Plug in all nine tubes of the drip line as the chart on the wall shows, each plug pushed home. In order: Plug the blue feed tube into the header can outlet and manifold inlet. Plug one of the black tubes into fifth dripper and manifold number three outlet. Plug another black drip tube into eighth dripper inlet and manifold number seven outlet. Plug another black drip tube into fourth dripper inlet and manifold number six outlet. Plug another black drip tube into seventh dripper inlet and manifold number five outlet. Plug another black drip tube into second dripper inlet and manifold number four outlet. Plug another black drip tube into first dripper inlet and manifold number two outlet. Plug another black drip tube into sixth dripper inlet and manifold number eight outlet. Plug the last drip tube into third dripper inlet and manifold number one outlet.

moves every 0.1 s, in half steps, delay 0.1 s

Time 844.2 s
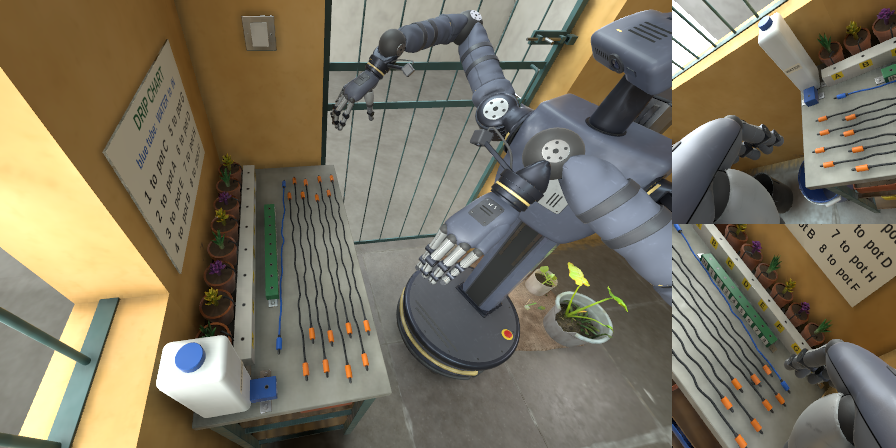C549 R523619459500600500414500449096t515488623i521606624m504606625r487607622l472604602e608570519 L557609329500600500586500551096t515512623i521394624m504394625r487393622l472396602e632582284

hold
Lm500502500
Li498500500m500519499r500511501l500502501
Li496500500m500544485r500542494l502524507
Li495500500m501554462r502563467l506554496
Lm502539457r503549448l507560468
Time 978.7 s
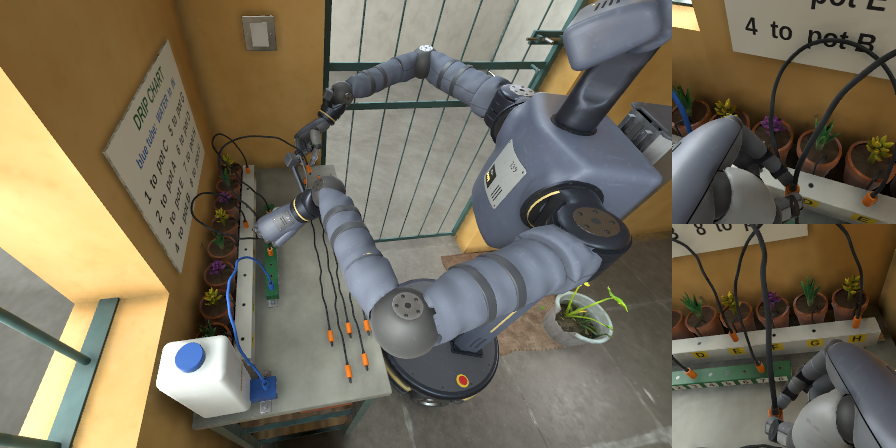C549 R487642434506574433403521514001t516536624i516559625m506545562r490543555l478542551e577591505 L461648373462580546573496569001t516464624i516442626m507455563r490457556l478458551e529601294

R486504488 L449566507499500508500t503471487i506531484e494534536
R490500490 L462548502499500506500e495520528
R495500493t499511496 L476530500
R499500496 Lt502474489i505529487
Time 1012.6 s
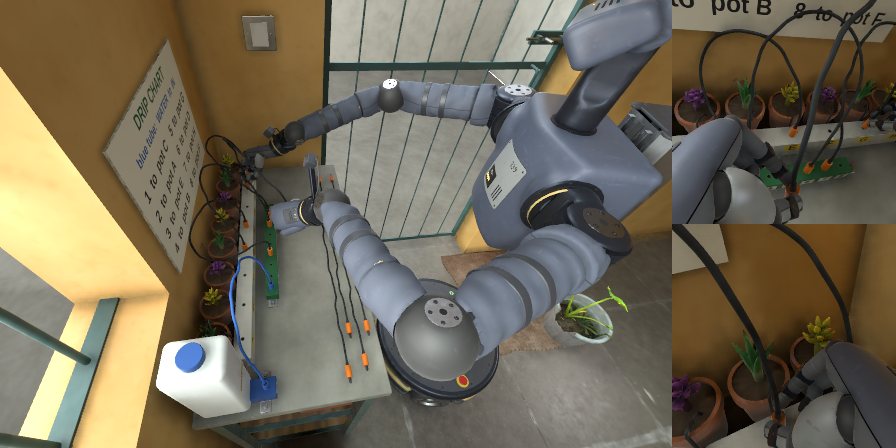C549 R437665440466577446416500554003t515533624i516559625m506544574r490540565l479539559e549605472 L479642385500570571596480520001t515465624i516442626m507455562r490457556l478458551e535587283

Ri500495500
Rt500504500i501495500
Rt500502500i500500499
R499504498t501511497i502488496m500500499r500500499l500500499
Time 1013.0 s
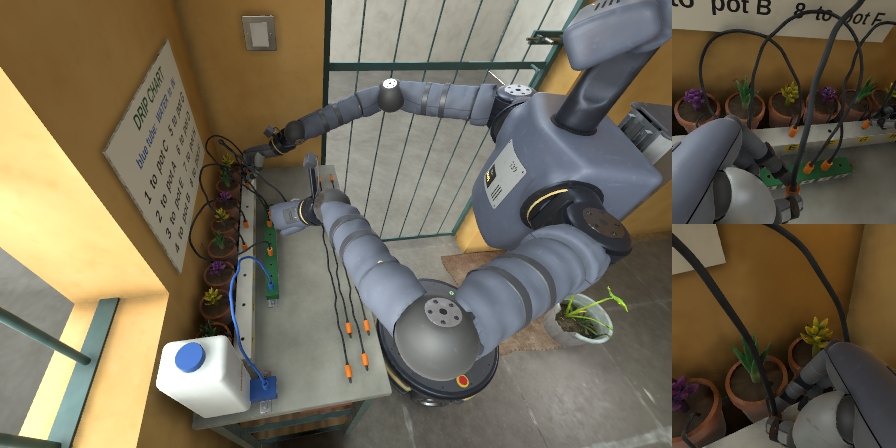C549 R437664441466577446416500554000t515536624i516555626m506544574r490540566l479539560e549605473 L479642385500570571596480520001t515465624i516442626m507455562r490457556l478458551e535587283

R499508498t502522491i504477490m500500497r500500497l500500497
R502514499t503530486i506469485
R503524500t503530486m500500497r500500497l501500497
R502532503i506471484m500500497r500500497
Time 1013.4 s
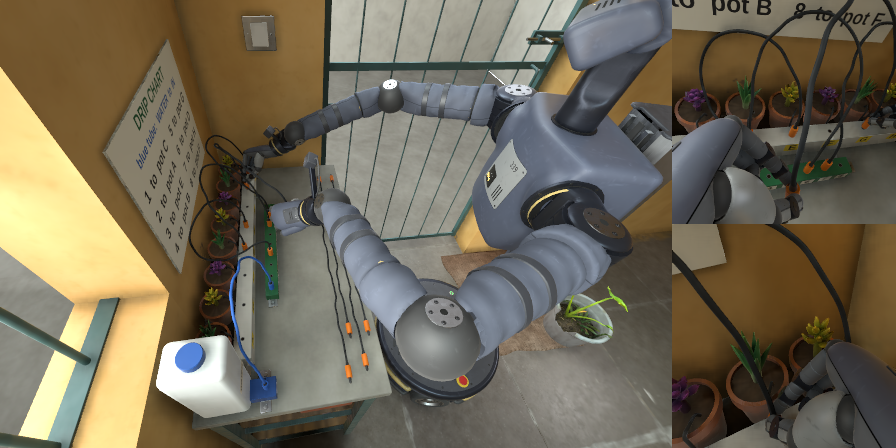C549 R437665440465577446416500554000t516537624i517553625m506544572r490540563l479539557e549605472 L479642384500570571596480520001t515465624i516442626m507455562r490457556l478458551e535587283

R502540503i506472485m500500497l501501498
R502548503t502525490i504477489m500500497r500500497l500500498
R505554504t501519493i503482492m500500497l500500498
Rt500514495i502487495m500500497r500501499l500501499 L492504503499500498500
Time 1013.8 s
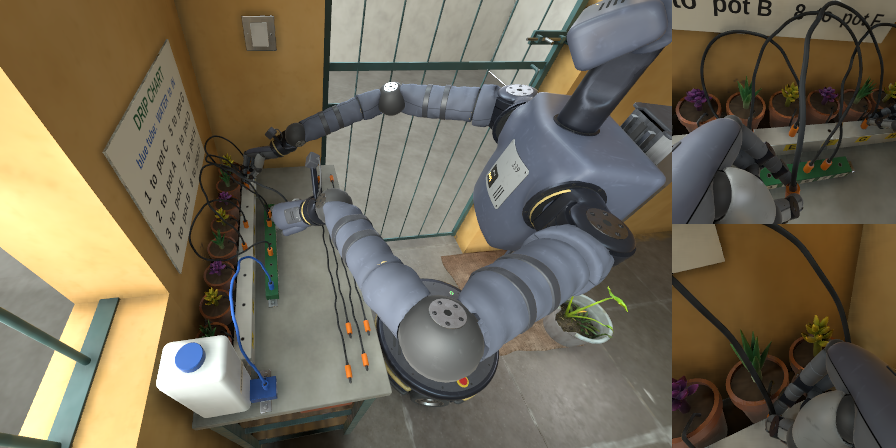C549 R437665441464575445416499554000t516537624i517553625m506544568r490540560l479540555e549607472 L480641384500570571596480520001t515465624i516442626m507455562r490457556l478458551e535587283

R502542499t499510497i500491497m500500499r499502500l500501500
R500524497t498508497i499492497m500500502r499501501l500500501
R499506496
R499498496m500500503r500500502l500500502
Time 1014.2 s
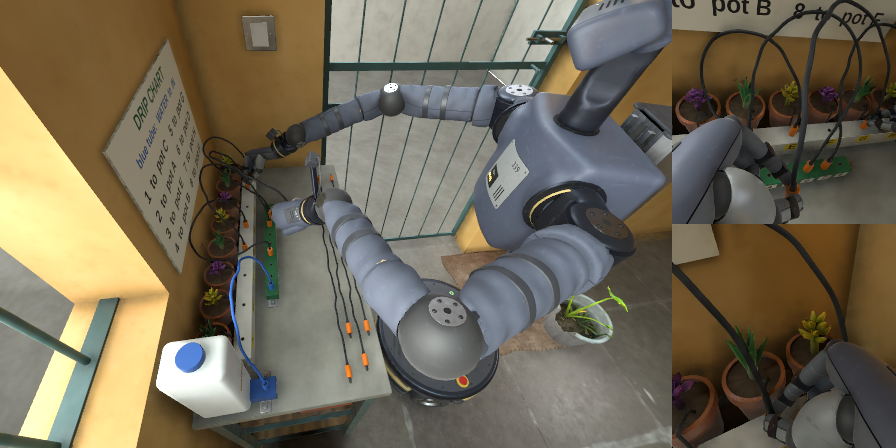C549 R438667441464576446416499554000t518537624i517553626m506544567r490541560l479540554e549608472 L479641384500570571596480520001t515465624i516442626m507455562r490457556l478458551e534587283

R499492496
R499490496 L502498499
Rt500511497i501490496
R500494497t501511497i501489496m500500499l501500499
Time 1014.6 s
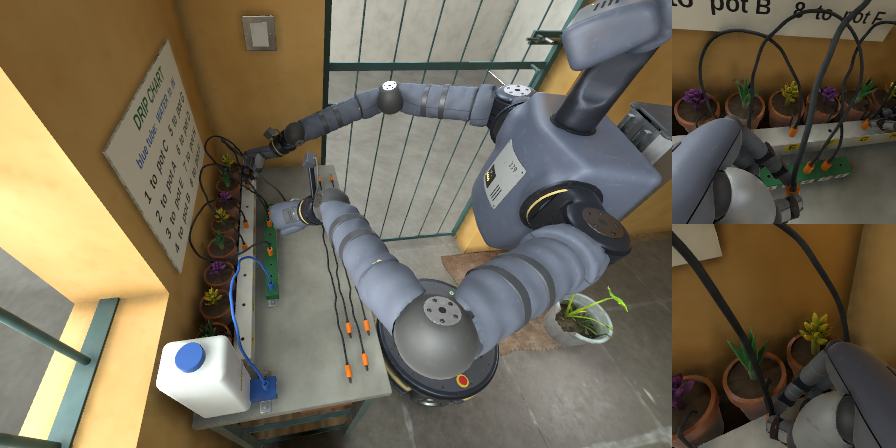C549 R437666441466577446416500554000t515537624i517553626m506544569r490541561l478540556e549606473 L479642385501570571596479520001t515465624i516442626m507455562r490457556l478458551e535587283

Rr500500499
Rt502507498i502492497
Rm500500501r500500501l500500501
Ri501492497
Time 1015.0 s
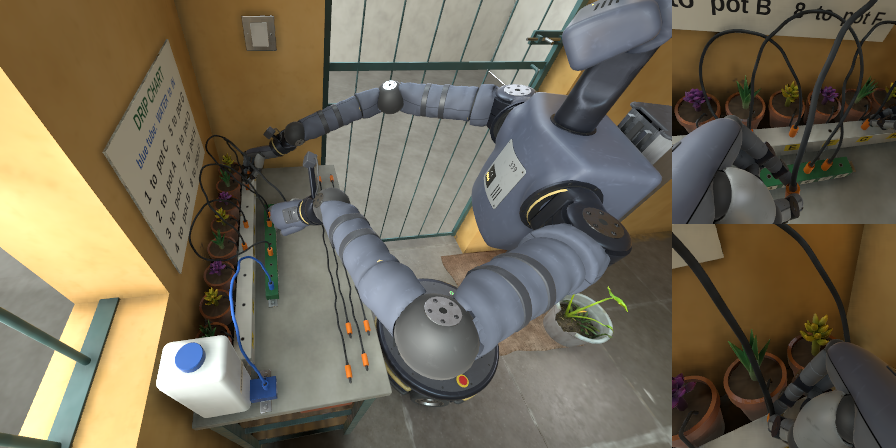C549 R437666441466577447416500554000t514539624i516554626m506544569r490541561l479540555e549606473 L479642385500570571596479520001t515465624i516442626m507455562r490457556l478458551e535586283

hold
hold
hold
hold
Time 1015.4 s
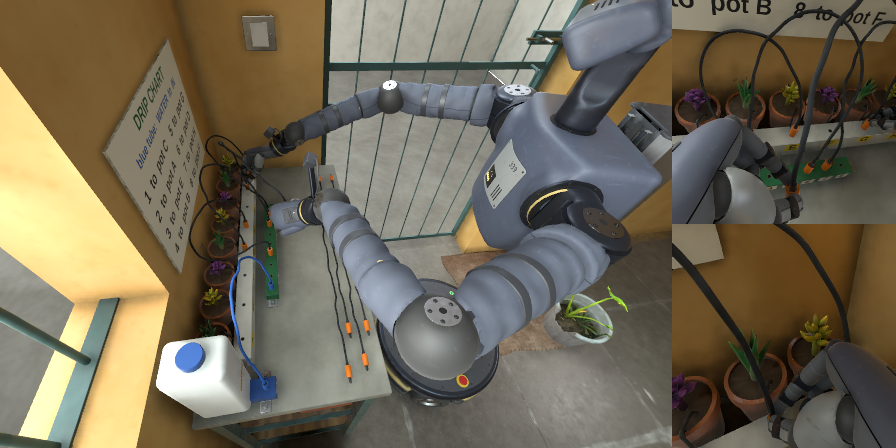C549 R437666441466577446416500554000t514539624i516553626m506544570r490541562l478540556e549606473 L479642385500570571596479520001t515465624i516442626m507455562r490457556l478458551e535586283

R502502499
R500504500t502504499i501496499m500500501r500500501l501499501
Rt502497500i500503500m500500503r500500502l501499502
R502500499t501493500i499509500m500500504r500499503l500499503 L498500501500498500500
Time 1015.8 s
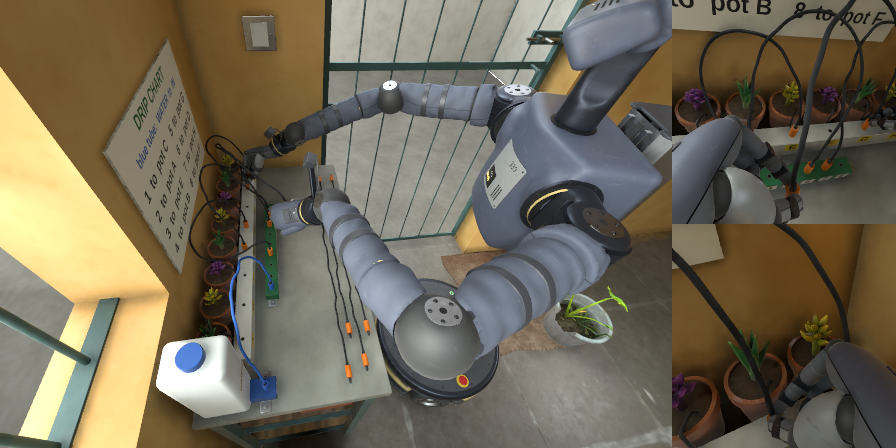C549 R437666441465577446416500554000t514539624i516553626m506544570r490541562l478540556e549606473 L479642385500570571596479520001t515465624i516442626m507455562r490457556l478458551e535586283

R507488500t501492500i498510499r500500502l500500502e504482512 L494502509498492497500
R516474506m500500502r500500502 L488506518495486493500
R525460512498496501500r500500501 L482508530495478489500t503484495
R535450515496492501500i500501500 L474514536494474485500
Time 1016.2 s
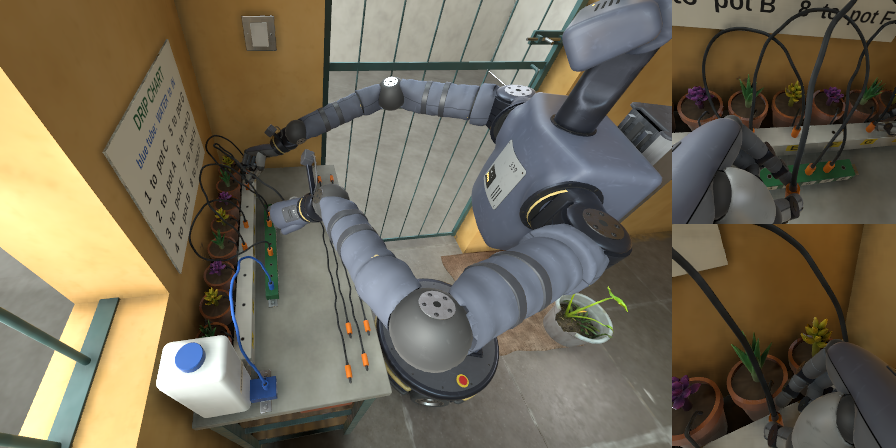C549 R439663441465577446416500554007t515531624i515563625m506544574r490541565l479539559e550603475 L477642386498571570594477526001t515465624i516442626m507455562r490457556l478458551e533586286

R540444516496486501500 L469522536492472486500
R545444515494482502500 L468530530489470488500e474500574
R552448515492482503500e545472556 L469538522487470495500e479506574
R557456511492480503500 L470544514485470503500e482514569
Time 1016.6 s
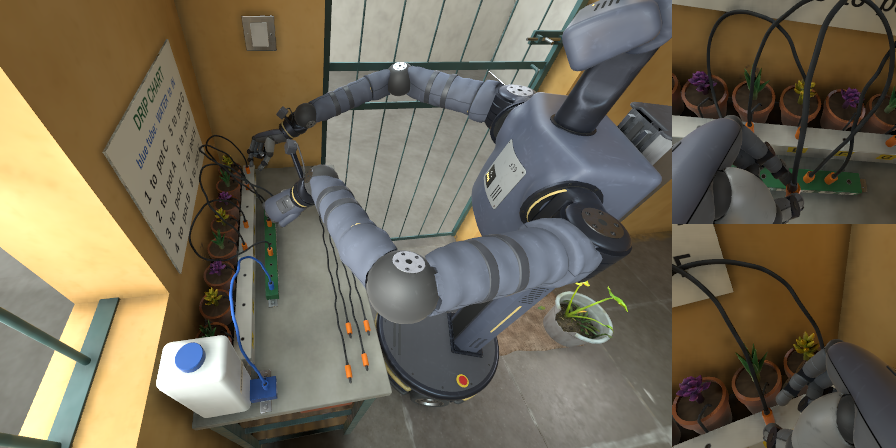C549 R447651444470575441411501546009t515530624i515563625m506544574r490540566l479539559e557597487 L471647393492576565584470546001t516465624i516442626m507455562r490457556l478458551e527587301

R557470497492480503500 L475550506485470506500t503482494i503519493e486520566
R551480479492480503500 L478552501483472507500t502485495i502516494e489524564
R537488459493480500500 L484552499484474512500e493524559
R524492447493480500500 L490548500487476516500t502483494i502518493
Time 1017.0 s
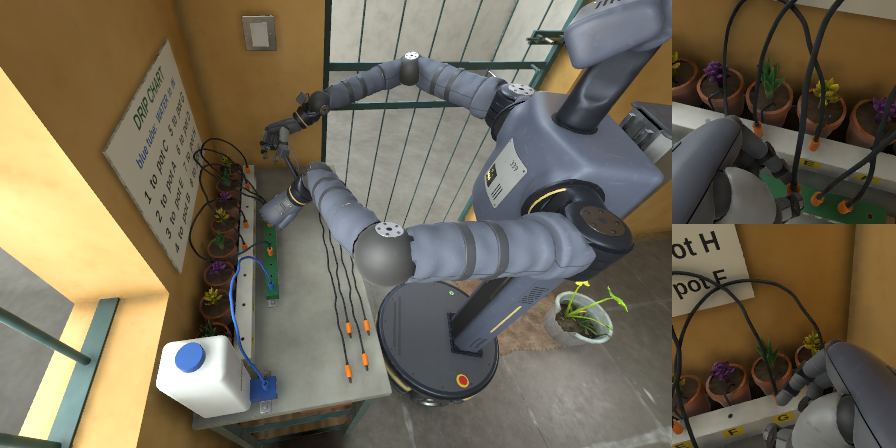C549 R459644443477571433406500533009t515530624i515563625m506544574r490540566l479539559e566594497 L464658395477582552572479566001t517465624i517442626m507455562r490457556l478458551e523591316

R514494446492482503500 L494540499490480524500t502485495i503516494e498540543
R505494455492484503500 L498530501491486529500t501485495e503548525
R500496468494486502500 L501520502493494522500t501483494i503517493e504542512
R499496481497490502500 L501512502498498514500t501485495i502516494e504528502
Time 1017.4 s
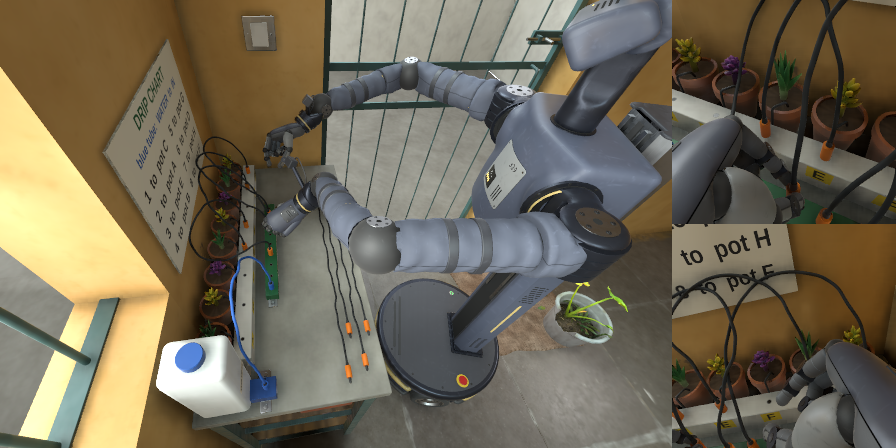C549 R463642432485566427402500520009t515530624i515563625m506544574r490540566l479539559e566598496 L462667394456581540563496577001t517465624i516442626m507455562r490457556l478458551e523599325

R500500490
hold
hold
L502500499
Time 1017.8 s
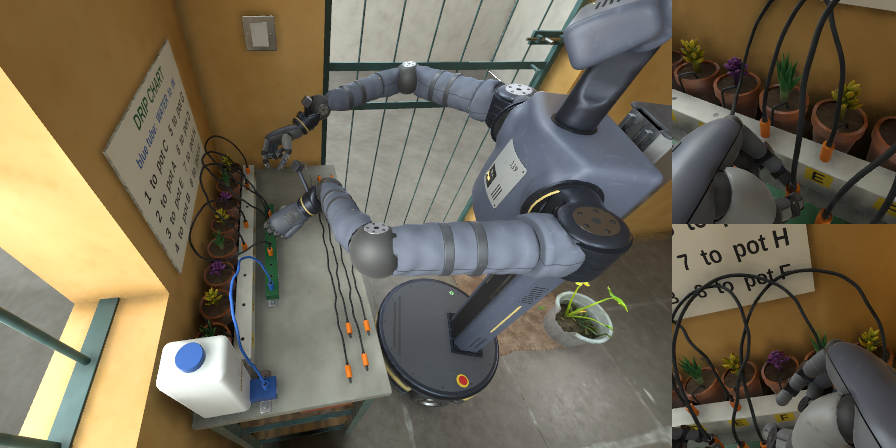C549 R463642429488565425401500516009t515530624i515563625m506544574r490540566l479539559e565600495 L462669394451578538563501578001t517465624i516442626m507455562r490457556l478458551e524603325

hold
hold
L502506503495500503500
L503510505491500509500e502516513
